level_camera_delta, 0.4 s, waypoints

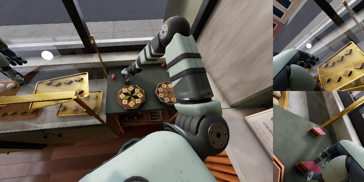R -80 595 477, 0 100 1, -78 0 62, 11, tips 12 23 104, 13 57 105, 5 36 62, -8 34 55. L -352 222 209, 0 100 0, 50 0 -87, 81, tips 13 10 103, 18 -89 104, 3 -89 105, -11 -90 102. Base. Head -30 58. Camera 615, 0 85 53, 100 0 0

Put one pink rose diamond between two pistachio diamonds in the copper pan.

R503468484500501500489t500504499i501496499m500500497r500500497 B500500500
